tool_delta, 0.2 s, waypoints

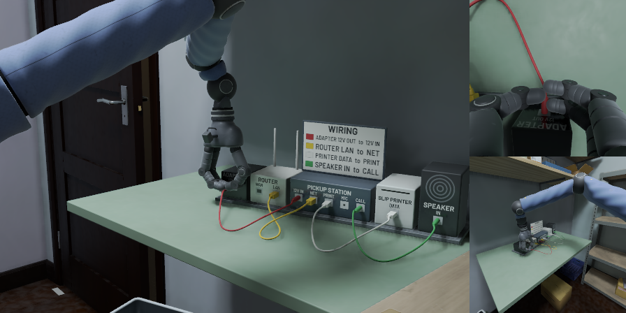R -26 429 1502, 3 99 -12, -82 9 56, 0, tips 0 -15 160, 15 3 160, -15 9 161. Base. Camera 474, 0 22 98, 100 0 0

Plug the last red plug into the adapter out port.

R512498491500500500594t500451516i500554517m500549516 B500500499
